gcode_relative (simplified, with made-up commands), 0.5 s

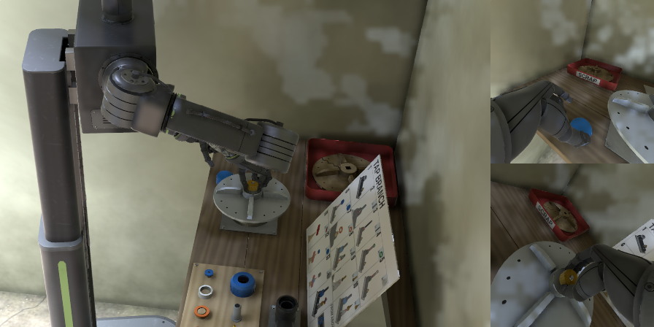R 381 13 105, 0 0 -100, 100 8 0, 22, tips 13 20 104, 21 55 105, 5 56 105, -9 35 47, -18 35 43. L 314 177 74, 47 -57 -67, -77 -63 -1, 43, tips 13 -1 105, 13 -77 106, 5 -36 62, -9 -34 55, -18 -33 50. Base. Camera 94 -1470 1279, 14 79 -59, 99 -13 6

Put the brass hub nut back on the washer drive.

T1 G91 G1 X-0.7 Y-0.2 Z0.0 A-0.1 B-0.1 C39.5 S28.8
T1 M100 (thumb) -1.0 -12.0 2.1
T1 M100 (index) 1.3 10.4 1.7
T1 M100 (middle) 0.0 7.7 1.2
T1 M100 (ring) 1.2 -1.2 1.1
T1 M100 (little) -0.3 -1.0 1.2
T2 G91 G1 X0.0 Y0.0 Z0.0 A0.0 B0.0 C0.0 S43.4
